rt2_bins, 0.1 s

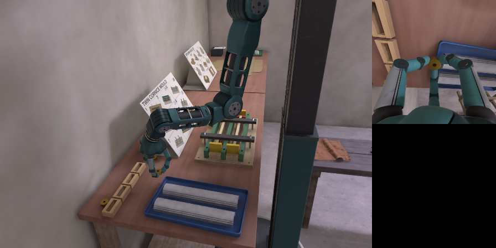R 382 214 71, -5 2 -100, -92 39 5, 22, tips 0 -19 151, 17 10 152, -17 10 152. Base. Camera 10 947 701, 28 -84 -47, -96 -27 -8

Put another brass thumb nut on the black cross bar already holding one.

0 119 112 131 128 130 114 242 128 128 128 128 128 128 128 128 128 128 128 128
